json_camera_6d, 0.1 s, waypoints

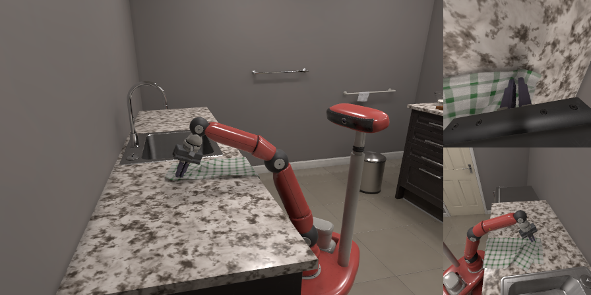R -175 112 1177, -39 87 31, -86 -23 -45, 7. Camera 1415, -3 -94 -33
{"arm": {"position": [-0.175, 0.112, 1.177], "rotation": [0.317, 0.442, -0.839, -0.863, -0.231, -0.449], "gripper": 0.007}}

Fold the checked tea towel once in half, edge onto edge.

{"arm": {"position": [-0.176, 0.117, 1.178], "rotation": [0.321, 0.437, -0.841, -0.864, -0.229, -0.449], "gripper": 0.009}}
